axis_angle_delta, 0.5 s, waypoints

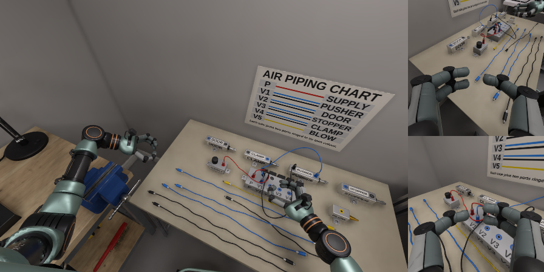R 461 -237 147, 88 42 -23, 43 -90 0, 21, tips 0 -20 130, 12 19 131, -12 19 131. L 556 250 172, 23 -83 -51, -96 -27 0, 21, tips 0 20 130, 12 -18 131, -12 -18 130. Base. Camera 130 8 769, 66 7 -75, 10 -100 0

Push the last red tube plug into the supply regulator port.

right position: 2.6 2.7 -2.3; rotation: 0.05 -0.14 -0.99 5.3; gripper: 2.2; thumb: 0.0 -0.1 0.0; index: 0.0 0.0 0.0; middle: 0.0 0.0 0.0
left position: 0.0 0.0 0.0; gripper: 2.1; thumb: 0.0 0.0 0.0; index: 0.0 0.0 0.0; middle: 0.0 0.0 0.1
base: 0.0 0.0 0.0
